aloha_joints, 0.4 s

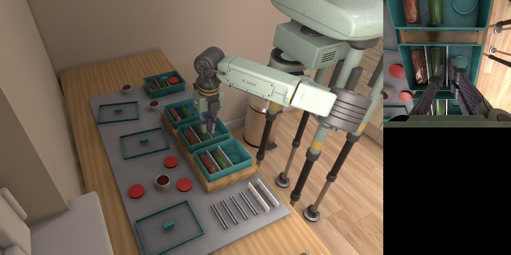R joints -76 110 68 129 61 93 32, 556 31 80, 0 0 -100, -100 -1 0, 11. Torso joints 573. Base. Camera 897 640 715, -31 -67 -67, -90 43 0
[-1.332, 1.924, 1.188, 2.247, 1.058, 1.628, 0.563, 0.09, 0.573, 0.000, 0.000, 0.000]

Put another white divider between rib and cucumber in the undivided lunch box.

[-1.332, 1.924, 1.188, 2.247, 1.058, 1.628, 0.564, 0.07, 0.573, 0.000, 0.000, 0.000]
